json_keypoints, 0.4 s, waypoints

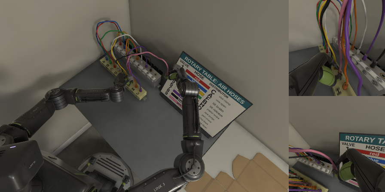R 687 -174 224, 5 70 -71, 96 -22 -15, 2, tips 15 34 124, 16 58 125, 7 45 62, -10 43 56, -22 42 51. L 640 33 81, 56 -30 -78, -48 -88 -1, 6, tips 17 -33 123, 16 -62 124, 7 -46 63, -10 -44 55, -22 -42 51. Base. Camera 189 -277 1034, 38 18 -91, 45 -89 1
{"right": {"points": [681.1, -258.2, 309.1, 676.5, -171.5, 225.5, 697.6, -176.4, 222.1], "thumb": [14.8, 34.3, 124.3], "index": [15.9, 57.6, 125.1], "middle": [6.8, 44.9, 62.5], "ring": [-10.0, 42.8, 55.7], "little": [-21.8, 41.8, 51.1]}, "left": {"points": [573.7, 68.4, 174.3, 634.3, 21.5, 81.1, 646.6, 43.9, 81.3], "thumb": [17.2, -33.1, 123.3], "index": [16.0, -61.5, 124.4], "middle": [6.9, -45.6, 62.8], "ring": [-9.8, -43.6, 55.2], "little": [-22.4, -42.4, 50.8]}, "base": [0.0, 0.0, 0.000]}

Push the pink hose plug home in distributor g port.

{"right": {"points": [680.7, -258.1, 309.3, 677.1, -171.7, 225.6, 696.3, -176.1, 222.5], "thumb": [17.8, 52.4, 118.2], "index": [19.1, 40.1, 117.4], "middle": [6.7, 45.1, 63.1], "ring": [-10.1, 43.0, 55.3], "little": [-21.4, 41.8, 51.2]}, "left": {"points": [573.7, 68.4, 177.0, 633.8, 20.2, 83.9, 647.5, 45.2, 84.1], "thumb": [15.2, -29.7, 124.2], "index": [15.0, -62.8, 125.4], "middle": [6.0, -44.5, 67.2], "ring": [-9.8, -41.3, 59.6], "little": [-21.4, -39.1, 56.0]}, "base": [-0.1, 0.1, 0.000]}
